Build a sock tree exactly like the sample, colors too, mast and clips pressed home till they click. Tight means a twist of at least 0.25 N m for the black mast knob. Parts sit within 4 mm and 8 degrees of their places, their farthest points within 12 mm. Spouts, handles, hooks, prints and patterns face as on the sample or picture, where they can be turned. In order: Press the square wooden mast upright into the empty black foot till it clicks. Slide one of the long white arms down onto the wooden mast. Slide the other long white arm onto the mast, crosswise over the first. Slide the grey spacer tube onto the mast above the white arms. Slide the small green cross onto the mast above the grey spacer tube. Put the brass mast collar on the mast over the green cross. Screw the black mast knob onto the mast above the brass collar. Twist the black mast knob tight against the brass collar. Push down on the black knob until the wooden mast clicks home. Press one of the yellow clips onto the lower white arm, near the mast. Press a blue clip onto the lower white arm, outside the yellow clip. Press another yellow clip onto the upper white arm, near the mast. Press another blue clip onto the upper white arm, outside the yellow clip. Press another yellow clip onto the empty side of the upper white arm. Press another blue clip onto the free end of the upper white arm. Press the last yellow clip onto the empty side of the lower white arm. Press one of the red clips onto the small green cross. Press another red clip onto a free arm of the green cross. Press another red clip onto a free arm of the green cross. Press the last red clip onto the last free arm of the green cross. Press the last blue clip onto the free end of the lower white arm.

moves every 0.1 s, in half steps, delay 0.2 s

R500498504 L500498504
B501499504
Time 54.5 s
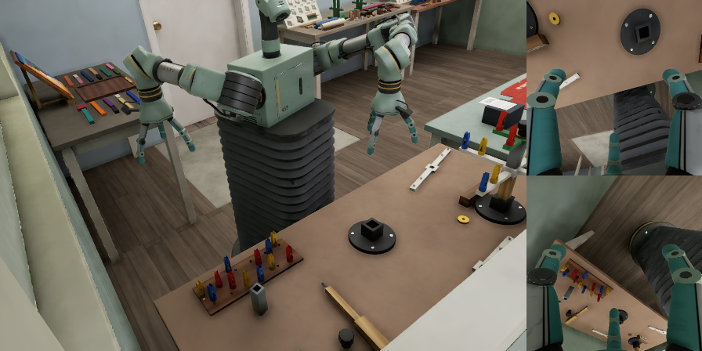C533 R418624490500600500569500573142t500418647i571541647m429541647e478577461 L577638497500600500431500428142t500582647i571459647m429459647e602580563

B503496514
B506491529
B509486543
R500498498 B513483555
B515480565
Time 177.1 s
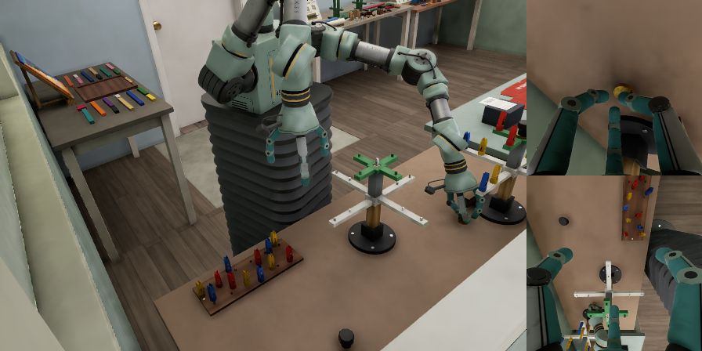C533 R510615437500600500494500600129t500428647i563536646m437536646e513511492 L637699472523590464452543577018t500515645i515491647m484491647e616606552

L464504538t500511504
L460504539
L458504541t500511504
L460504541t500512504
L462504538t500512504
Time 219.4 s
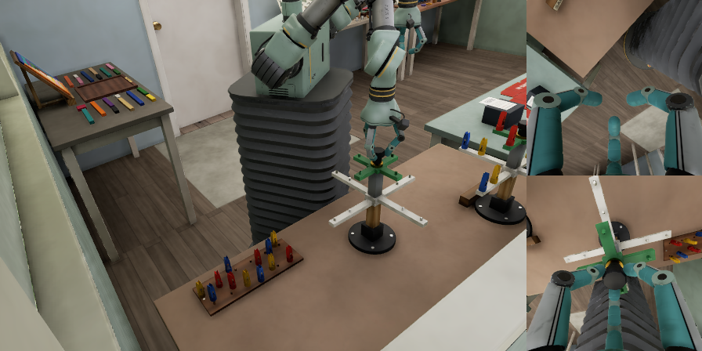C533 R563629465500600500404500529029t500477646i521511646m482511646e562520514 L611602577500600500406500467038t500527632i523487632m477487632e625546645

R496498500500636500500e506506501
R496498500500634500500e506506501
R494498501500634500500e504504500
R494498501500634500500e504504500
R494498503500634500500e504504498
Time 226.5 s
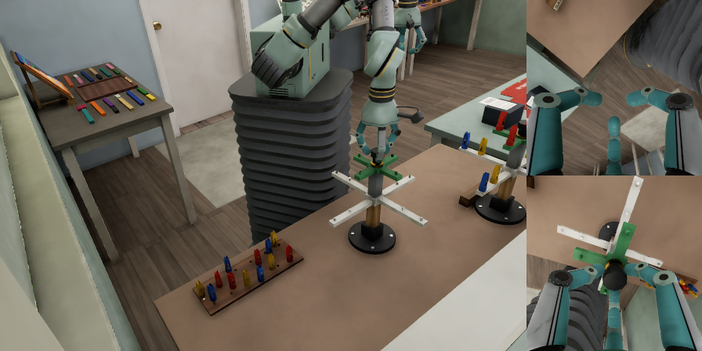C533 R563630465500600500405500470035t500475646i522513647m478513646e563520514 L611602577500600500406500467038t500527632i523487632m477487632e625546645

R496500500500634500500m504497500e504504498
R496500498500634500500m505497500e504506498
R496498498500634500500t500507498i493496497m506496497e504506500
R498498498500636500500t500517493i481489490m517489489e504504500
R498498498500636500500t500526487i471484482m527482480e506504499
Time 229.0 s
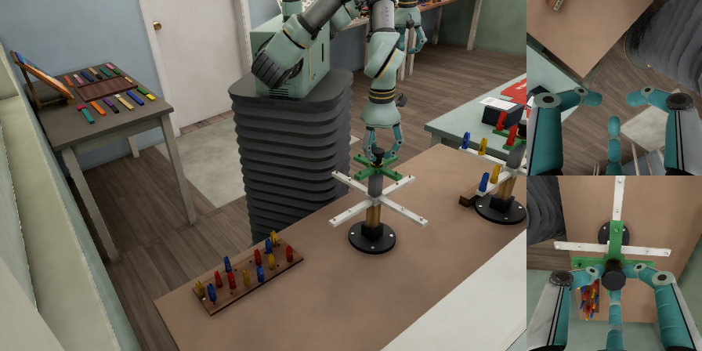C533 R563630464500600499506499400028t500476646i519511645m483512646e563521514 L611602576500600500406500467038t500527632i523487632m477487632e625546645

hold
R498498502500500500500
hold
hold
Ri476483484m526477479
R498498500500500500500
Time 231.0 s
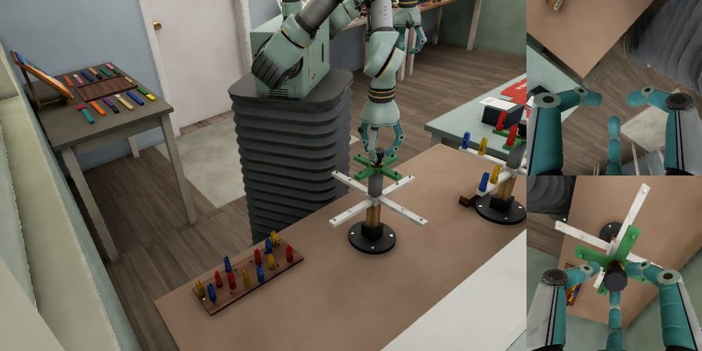C533 R563630465500600500557500418047t500467646i527515646m474516646e559518511 L611602577500600500406500467038t500527632i523487632m477487632e625546645

R496500500500366500500e504506500
R496498500500366500500m501499500e504506500
R496498500500366500500e504506500
R496498500500366500500e506504499
R498498500500366500500e506504499
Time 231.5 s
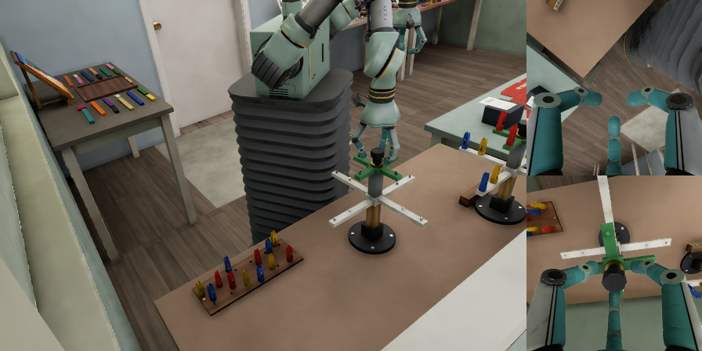C533 R563630465500600500600500503054t500465647i530517647m469518647e559518511 L611602577500600500406500467038t500527632i523487632m477487632e625546645

R498498500500366500500e506504499
R498498500500366500500e504504500
R496498500500364500500e504506500
R496498500500364500500e504504500
R496498500500366500500e504504500
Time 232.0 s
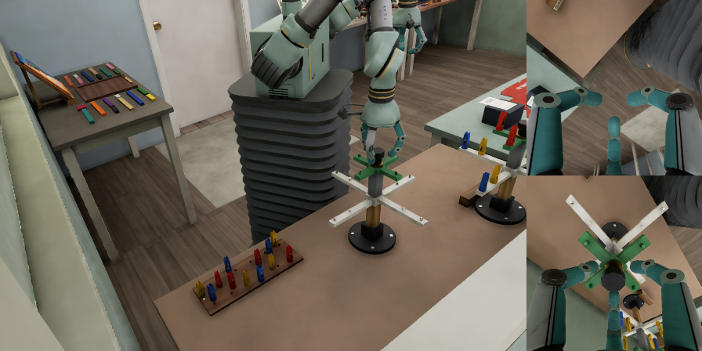C533 R563630465500600500552500585053t500465647i530517647m470517647e559518511 L611602577500600500406500467038t500527632i523487632m477487632e625546645

R498498500500366500500e506504499
R498498500500366500500e506504499
R498498500500366500500e506504499
R498498498500366500500e504504500
R496500498500366500500e504504500
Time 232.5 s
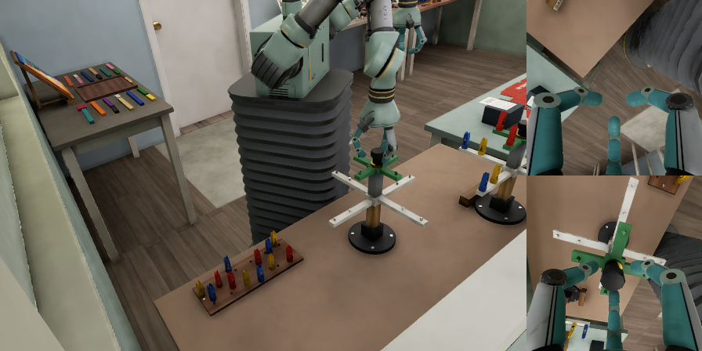C533 R563630465500600500448500585053t500465647i530517647m470517647e559518511 L611602577500600500406500467038t500527632i523487632m477487632e625546645

R496500500500366500500e504504500
R496498500500366498500e504504500
R498498500500364498500e504504500
R498498500500364500500e504504500
R498498500500366500500e504504498
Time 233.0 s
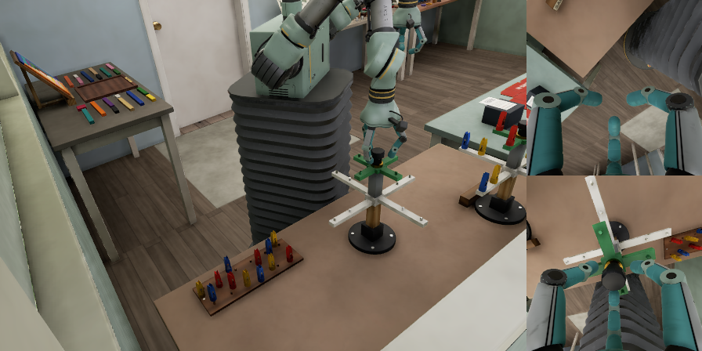C533 R563630465500600500401500513053t500465647i530517647m470517647e559518511 L611602577500600500406500467038t500527632i523487632m477487632e625546645

R498498500500366500500e504504498
R496498498500374500500e504504498
R496498500500410500500
R496498500500452500500e506504499
hold
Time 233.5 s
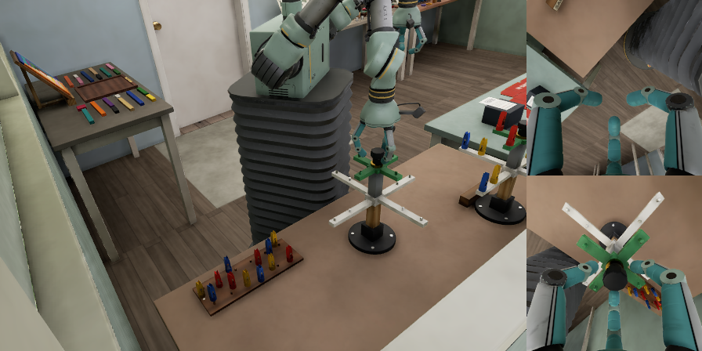C533 R563630465500600500435500424053t500465647i530517647m470517647e559518511 L611602577500600500406500467038t500527632i523487632m477487632e625546645

hold
hold
R498500498500504500500t500505500i496498500m504498500
R498500496500510500500t500506500m505497500
R497500494500524500500t500506500i496498500
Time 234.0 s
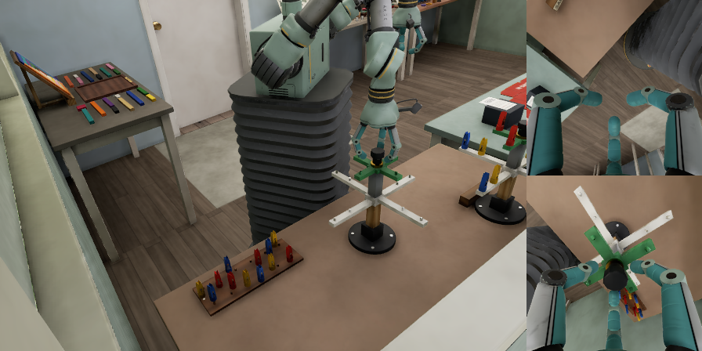C533 R563630465500600500453500412053t500465647i530517647m470517647e559518511 L611602577500600500406500467038t500527632i523487632m477487632e625546645

R498498496500540500500t500506500i496498500m505497500
R498498496500572500500t500506500i496498500m505497500e526524515
R498498498500602498500t500506500i496498500m505497500e522520514
R498498498500624498500t500501500i496498500m505497500e515516508
R498498498500632500500t500500499i496498500m505497500e508510503
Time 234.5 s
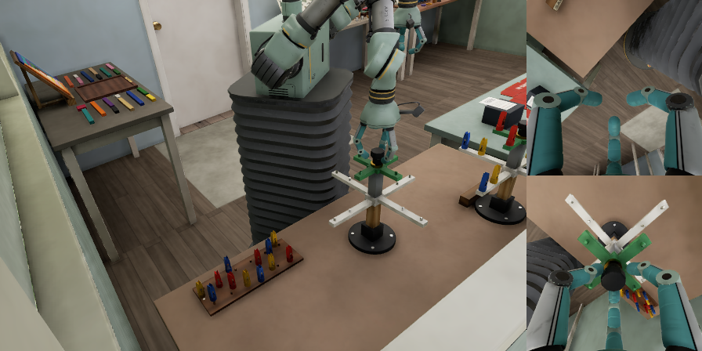C533 R563630464500600500434500424038t500474647i525514647m477513647e562520513 L611602577500600500406500467038t500527632i523487632m477487632e625546645

R496498498500634500500i496497500m501500499e506506501
R498500498500634500500i496497500e504504498
R498500498500634500500i498499500e506504499
R498500500500634500500t500510497i489495495m514490494e506506499
R498498500500634500500t500520492i478488487m526483486e504504500
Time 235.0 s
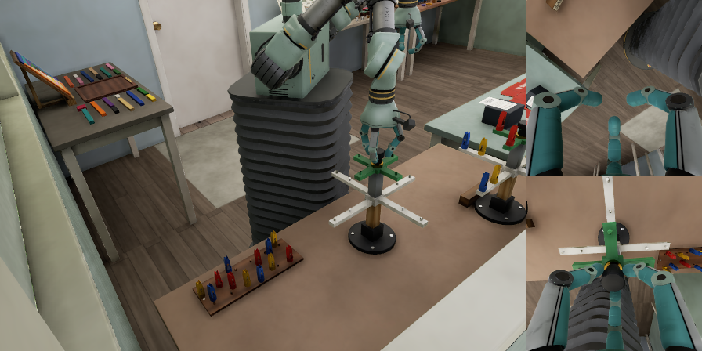C533 R562630464500600500400500510033t500474647i520511647m479514647e563521514 L611602577500600500406500467038t500527632i523487632m477487632e625546645

R498498500500636500500t500526487i470483479m533478478e502502500
R498498500500636500500i470484479e502502498
R498498498500634500500m530477478e504504500
R498498498500634500500i469486479e506504501
R498498498498634500500e504502500
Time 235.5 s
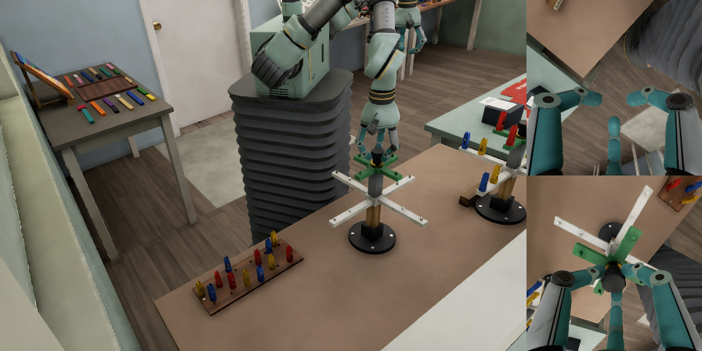C533 R563630464500600500463500593028t500477646i519509646m483515646e563522514 L611602577500600500406500467038t500527632i523487632m477487632e625546645

R498498498498636500500e504502500
R498498496498634500500e504504500
R498498496500634498500m529476478e504506500
R498498496500634498500e502504498
R498498496500636500500e502504498
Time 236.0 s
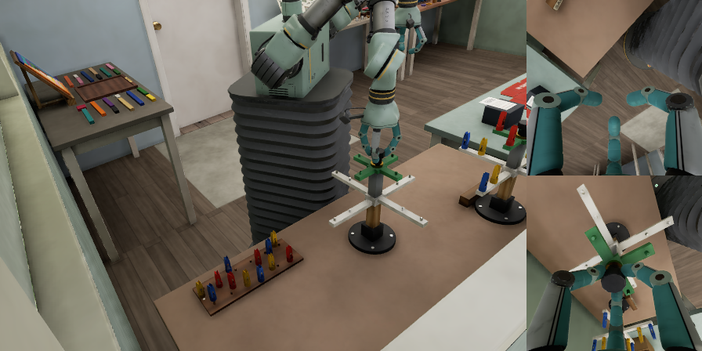C533 R563630464500600500550500587028t500477646i519509646m483515646e564521514 L611602577500600500406500467038t500527632i523487632m477487632e625546645

R498498496500636500500i468487479m528475478e504504498
R495498494500634500500e504504500
R495498494500634500500e504502498
R495498494500634500500e504504498
R495498494500634500500e504504500
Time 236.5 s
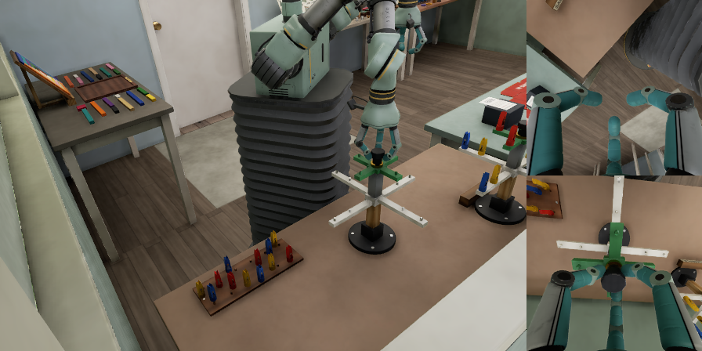C533 R563630465500600500600500496028t500477646i519509646m482515646e564522514 L611602577500600500406500467038t500527632i523487632m477487632e625546645

R494498497500634500500e504504500
R494498497500634500500e502502498
R494498497500636500500i468488479m528474478e504502498
R494498497500628500500e506504499
R494498497500590500500
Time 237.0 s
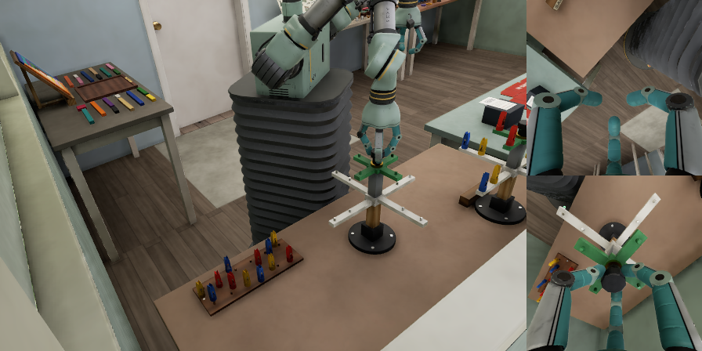C533 R563631464500600500559500419028t500477646i519509646m482515646e564522514 L611602577500600500406500467038t500527632i523487632m477487632e625546645

R494498499500548500500
hold
hold
hold
R494498499500496500500t500519491i476490486m522480485e497498494
